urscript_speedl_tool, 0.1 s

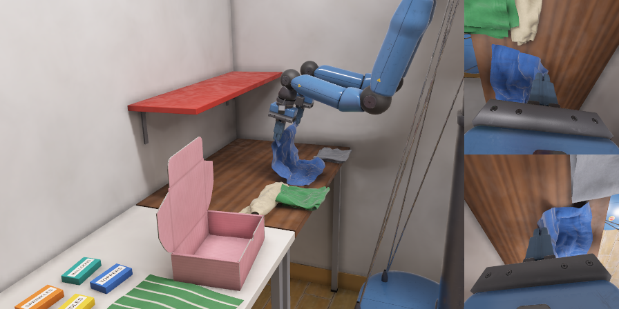R 258 454 1842, -22 97 10, 88 24 -41, 3. L 151 455 1612, -22 97 10, -88 -24 41, 3. Base. Camera 642, -1 31 95, 100 5 0

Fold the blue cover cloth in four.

speedl(in_tool([0.000, 0.000, 0.000, 0.00, 0.00, 0.00]), a=5) # right
rq_move(246) # right
speedl(in_tool([0.000, 0.000, 0.000, 0.00, 0.00, 0.00]), a=5) # left
rq_move(249) # left
set_base([0.000, 0.000, 0.00])
